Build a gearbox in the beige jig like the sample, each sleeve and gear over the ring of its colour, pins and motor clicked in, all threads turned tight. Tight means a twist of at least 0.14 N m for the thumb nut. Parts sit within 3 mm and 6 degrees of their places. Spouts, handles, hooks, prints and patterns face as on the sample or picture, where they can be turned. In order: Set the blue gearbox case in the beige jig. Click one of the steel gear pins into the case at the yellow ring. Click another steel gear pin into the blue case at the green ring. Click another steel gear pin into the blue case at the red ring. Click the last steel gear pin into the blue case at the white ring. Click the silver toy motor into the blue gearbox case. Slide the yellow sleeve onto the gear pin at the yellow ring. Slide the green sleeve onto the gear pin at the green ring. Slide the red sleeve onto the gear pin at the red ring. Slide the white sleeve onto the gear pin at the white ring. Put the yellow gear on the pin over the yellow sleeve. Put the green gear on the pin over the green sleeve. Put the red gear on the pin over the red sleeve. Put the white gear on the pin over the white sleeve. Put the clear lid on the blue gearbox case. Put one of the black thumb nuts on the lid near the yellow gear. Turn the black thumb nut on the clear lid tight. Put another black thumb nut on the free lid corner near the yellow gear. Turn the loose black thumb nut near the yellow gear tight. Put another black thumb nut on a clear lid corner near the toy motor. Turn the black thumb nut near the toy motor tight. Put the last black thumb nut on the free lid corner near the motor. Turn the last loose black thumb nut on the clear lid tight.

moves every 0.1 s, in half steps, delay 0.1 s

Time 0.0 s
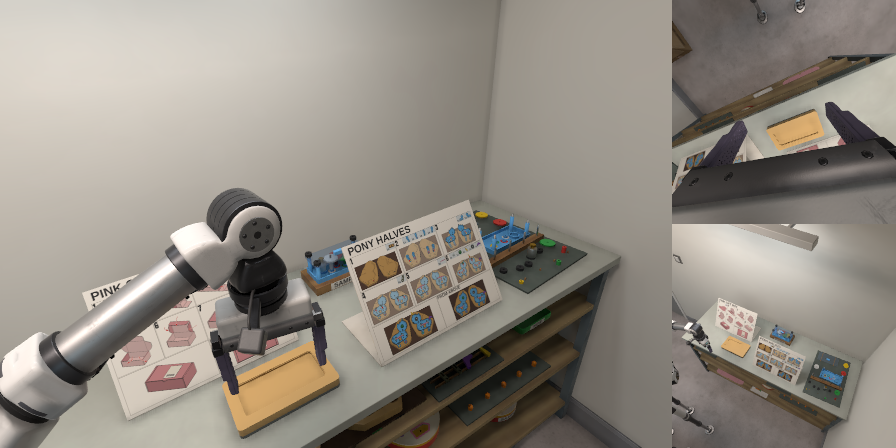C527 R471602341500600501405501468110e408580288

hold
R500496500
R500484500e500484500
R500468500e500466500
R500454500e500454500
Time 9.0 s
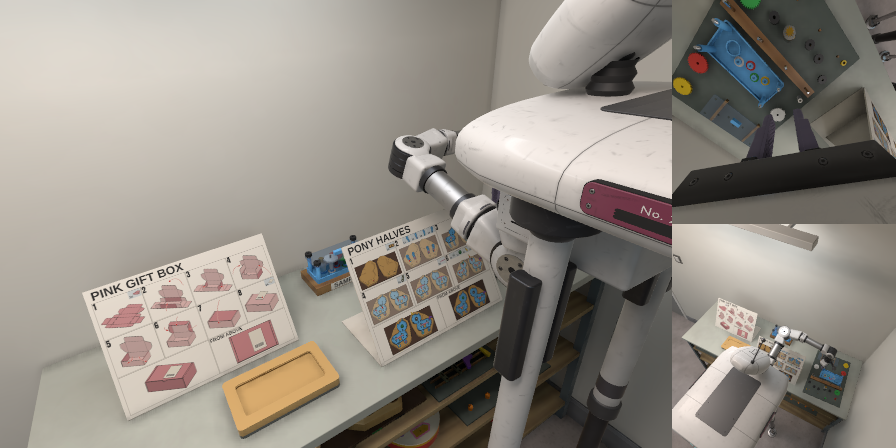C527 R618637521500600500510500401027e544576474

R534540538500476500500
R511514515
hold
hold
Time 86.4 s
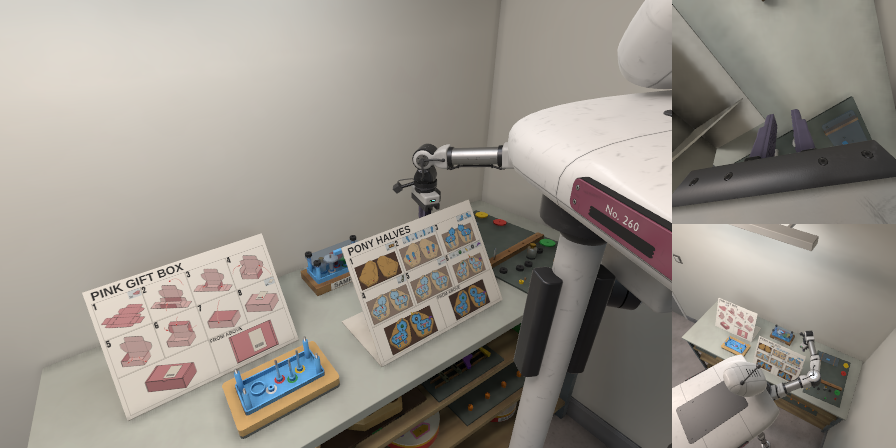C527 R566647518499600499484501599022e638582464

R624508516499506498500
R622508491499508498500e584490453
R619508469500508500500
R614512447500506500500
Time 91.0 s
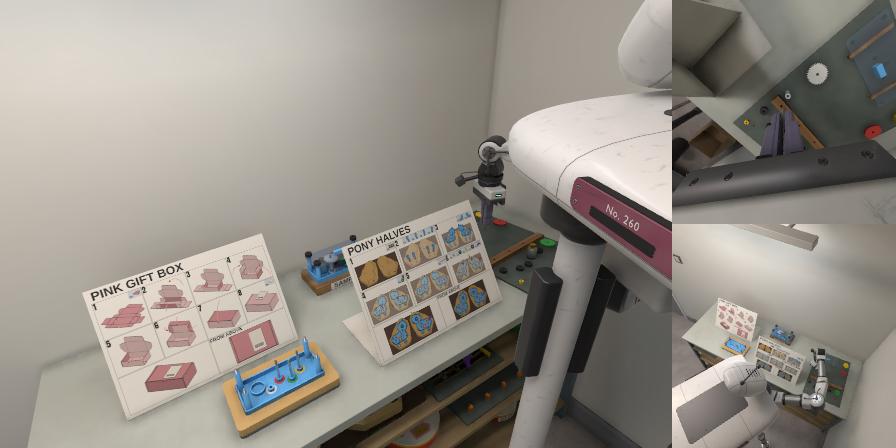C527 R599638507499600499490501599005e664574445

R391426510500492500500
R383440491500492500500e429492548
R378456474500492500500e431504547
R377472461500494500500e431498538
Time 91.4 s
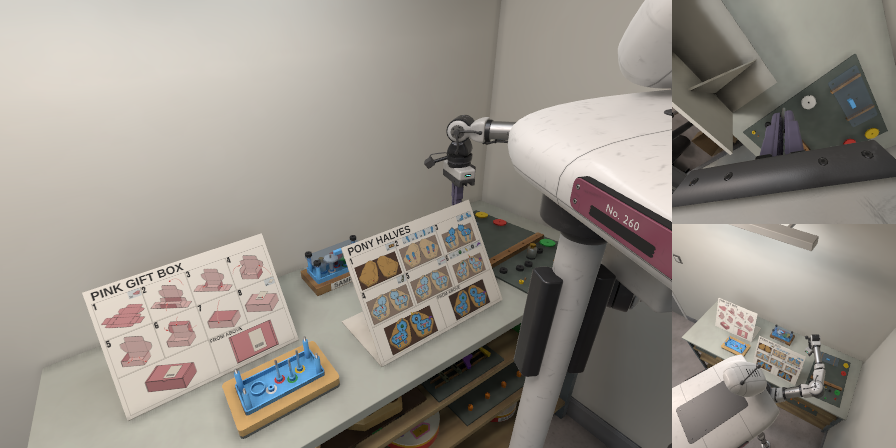C527 R575625506499600499484501599005e649571455

R377482452500492500500e425488532
R378490443500492500500e423488529
R380496438500492500500
R382500437501494502500
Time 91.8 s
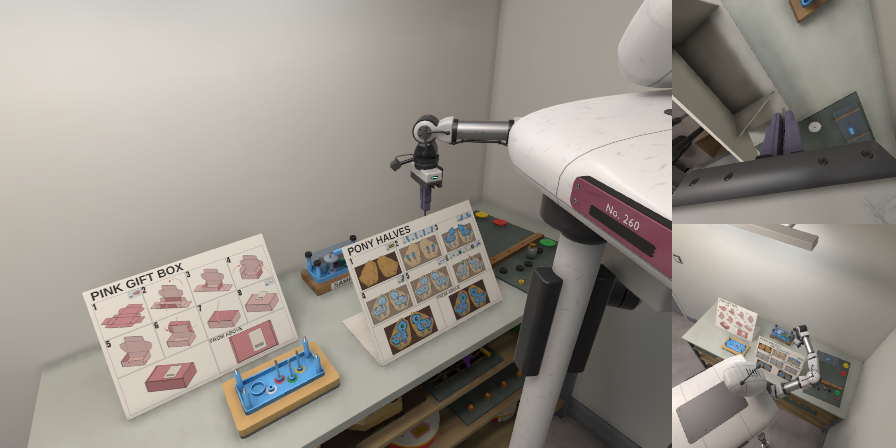C527 R549622495500600498479502598005e633569461

R383502435501494502500
R384506432500492500500e413520524
R385508430500492500500e404530524
R388512431500492500500
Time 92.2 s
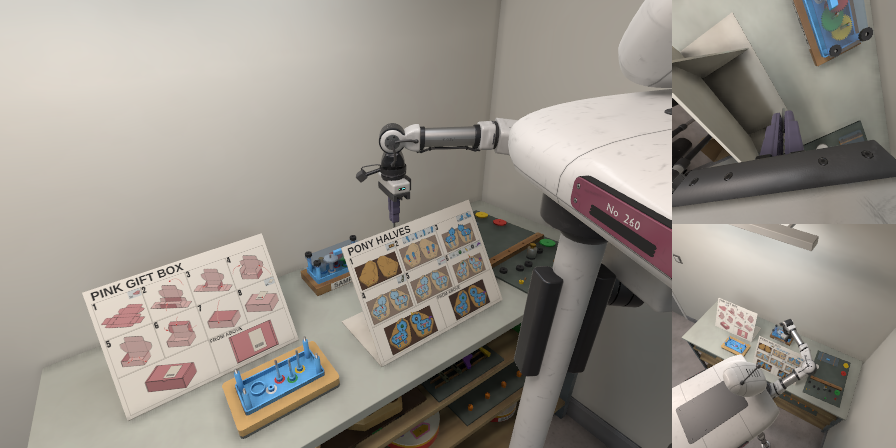C527 R525623481500600499474502597005e614571466

R387512429501492502500
R388512426501494502500
R389514424500494500500
R393514422500492500500
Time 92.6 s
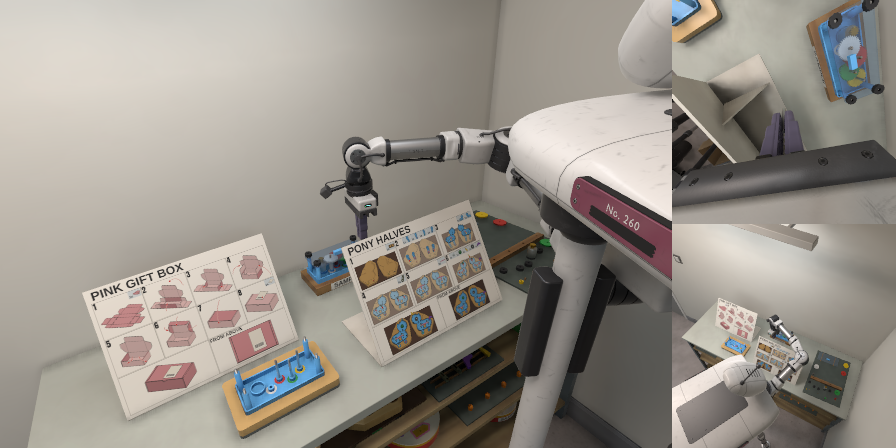C527 R502626465501600499469501595005e592572465

R394514419499492503500
R396516419499492503500
R398518415500492500500
R401518412500492500500
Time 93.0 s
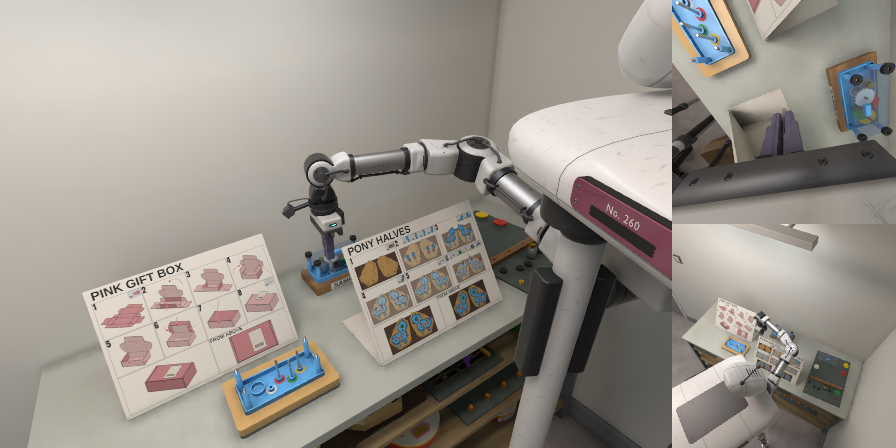C527 R480629448501600498464502593005e569575459

R403518406501494502500
R413520403501494502500
R420524395501492502500
R432528388500492500500
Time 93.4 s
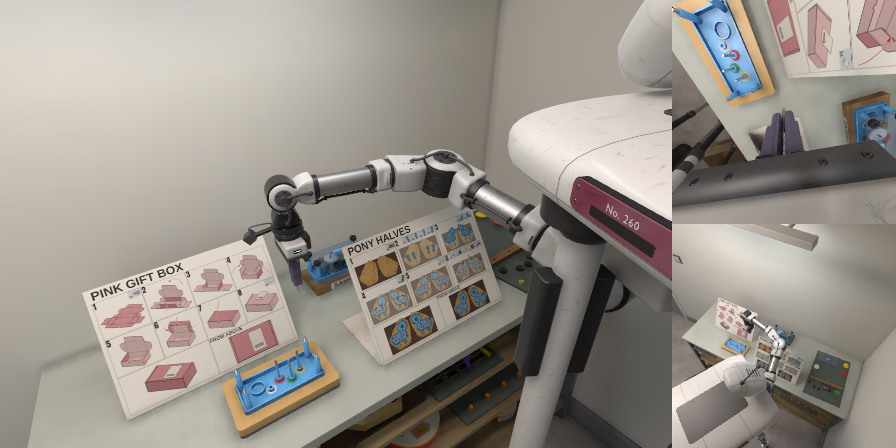C527 R461634428501600499459502591005e549578447

R443532383500492500500
R456540382499492503500
R462550386499494503500
R471570406500494500500
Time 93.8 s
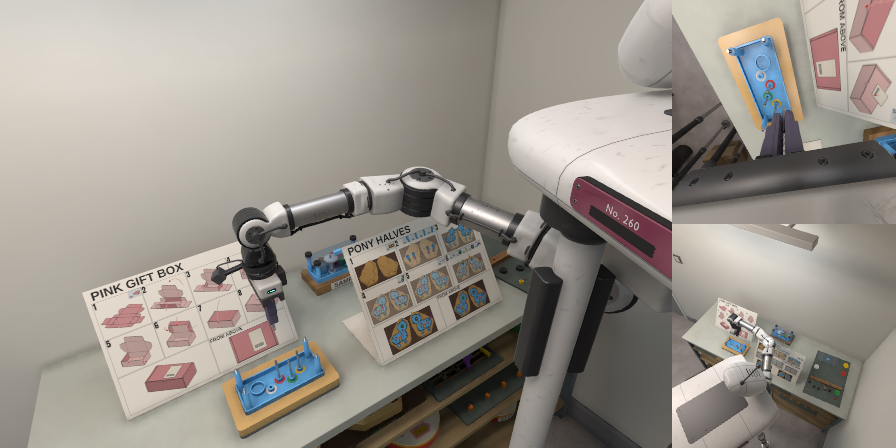C527 R451642404501600499454502589005e536583435

R479586431500494500500
R489586463
R495570489
R500548500
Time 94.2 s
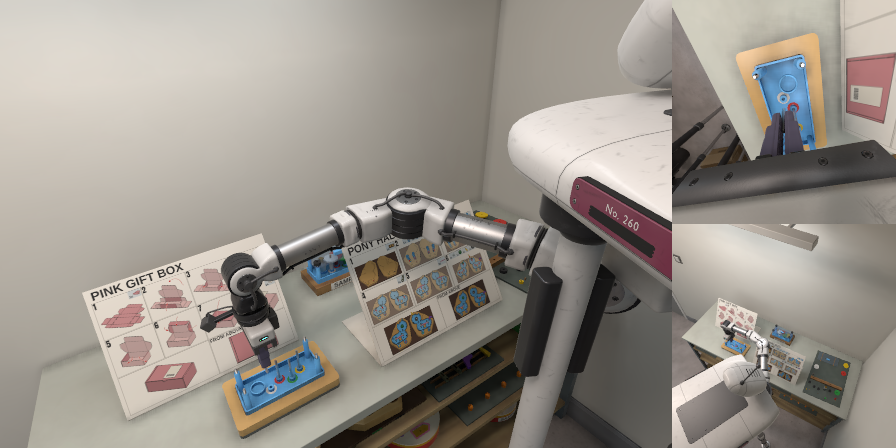C527 R448659394501600499452501588005e531591429

R500530500
R500518500
R500514500
R501510502
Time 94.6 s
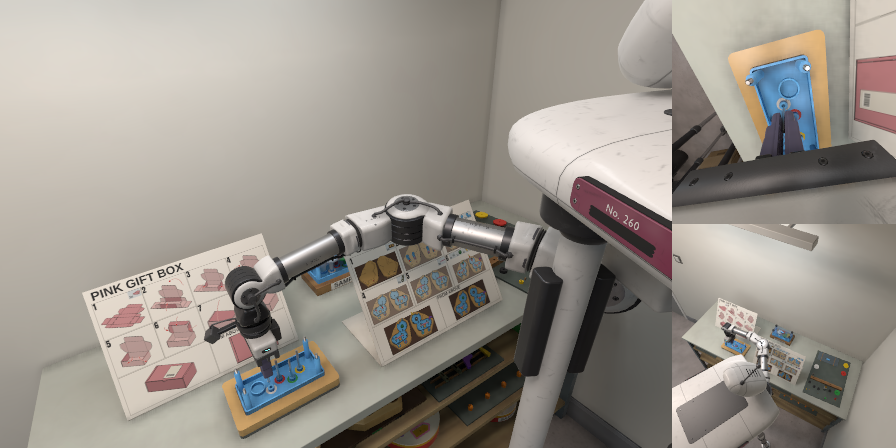C527 R448664394501600499452501588005e531594430

hold
R500502500
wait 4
R500504500
R502506499
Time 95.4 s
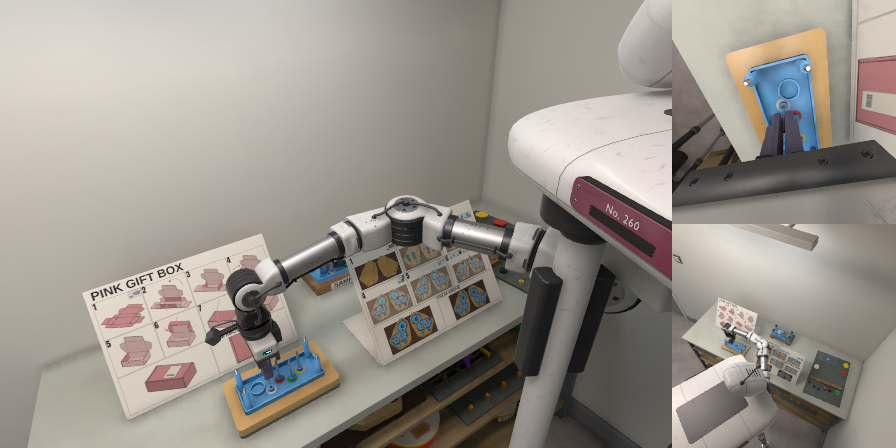C527 R448665394501600499452501588005e531594430

hold
R499502498
R499502498
hold
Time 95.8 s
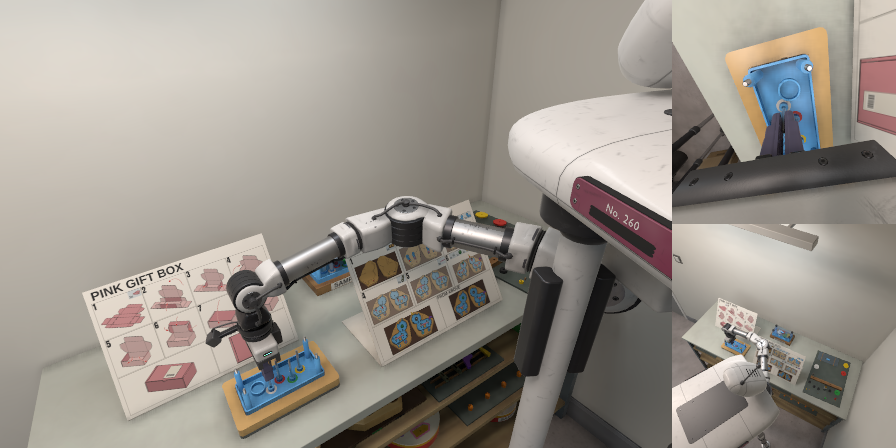C527 R448666394501600499452501588005e530595430

hold
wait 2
R500504500
R501506502
R501510502
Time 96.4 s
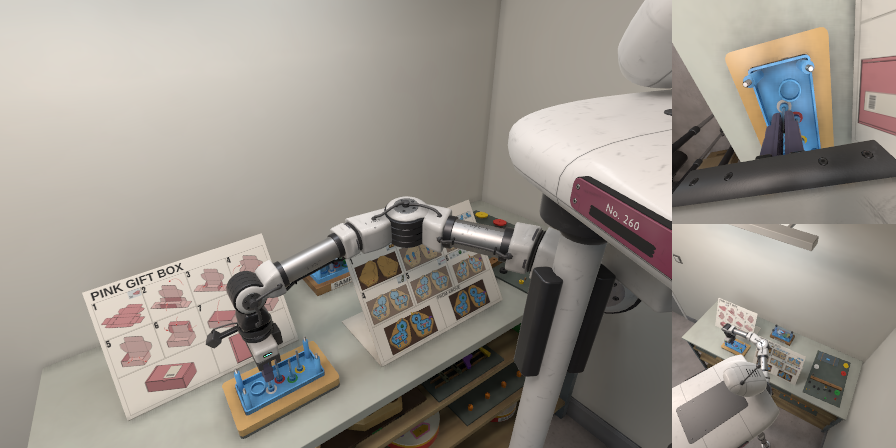C527 R449667394501600499452501588005e531595430

R500510500
R500512500
R500514500
R500518500
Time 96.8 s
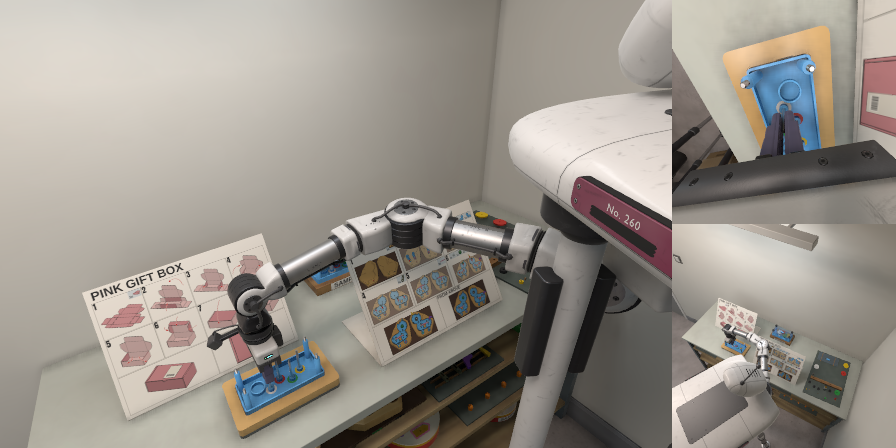C527 R449668394501600499452501588005e530596430

R500520500
hold
R500510500
R500506500
R500502500
hold
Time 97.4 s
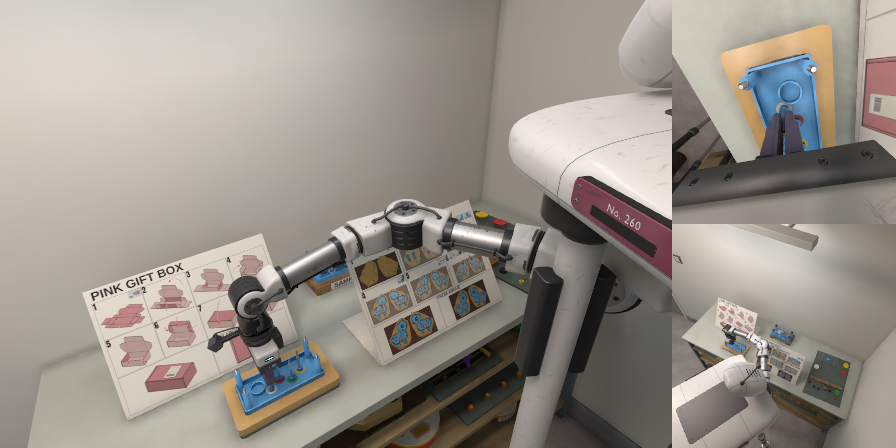C527 R449669394501600499452501588005e530596430

hold
R500500500
R500498500
R500496500
R500494500
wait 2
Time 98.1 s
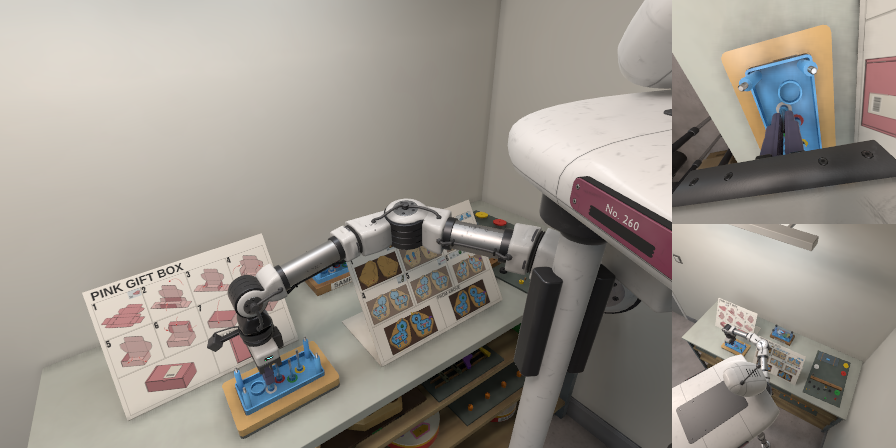C527 R449668394501600499452501588005e530596430

hold
R498502501
R500504500500500500513
R500504500
hold
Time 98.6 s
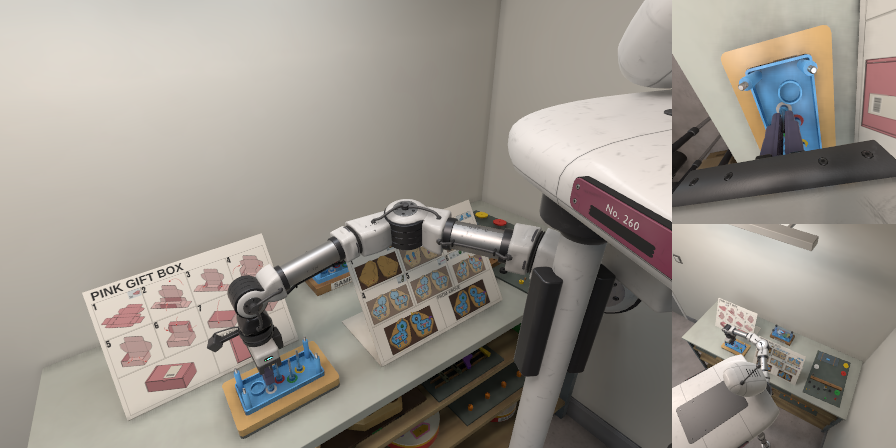C527 R449669394501600499452502588005e530596430

hold
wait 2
R500496500
R500476500
R503450503500500500522
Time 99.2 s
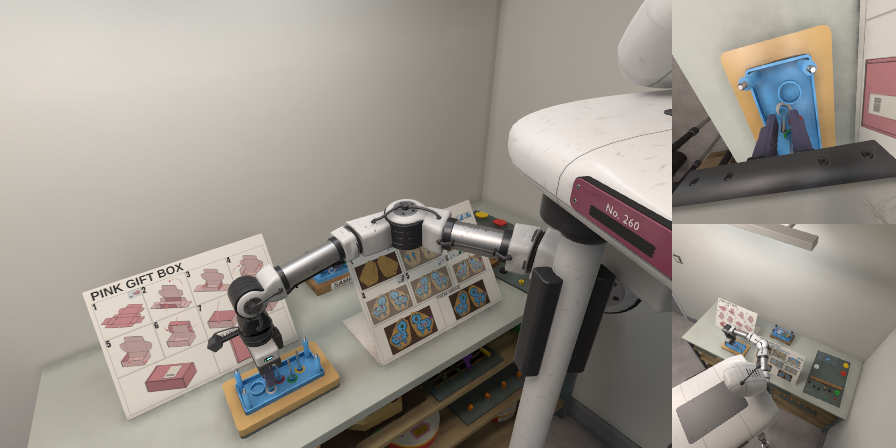C527 R448668394501600499452502588018e530596430

R523426508
R547416513
R580430524
R607456532500498500500
